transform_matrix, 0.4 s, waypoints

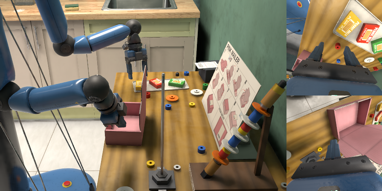R 439 -164 141, 21 49 -85, 0 87 50, 0. L 447 323 97, 10 -21 -97, 87 48 -2, 66. Base. Camera 600 -1089 753, -8 88 -48, 100 8 -2
right matrix: -0.978 0.004 0.209 0.439 0.108 0.865 0.489 -0.164 -0.179 0.501 -0.847 0.141; gripper: 0.000
left matrix: -0.475 0.875 0.095 0.447 0.849 0.484 -0.211 0.323 -0.231 -0.019 -0.973 0.097; gripper: 0.066
base: 0.000 0.000 0.000

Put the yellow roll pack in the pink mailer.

right matrix: -0.978 0.004 0.209 0.439 0.108 0.866 0.487 -0.164 -0.179 0.499 -0.848 0.141
left matrix: -0.070 0.997 0.016 0.452 0.962 0.072 -0.262 0.402 -0.262 -0.003 -0.965 0.093
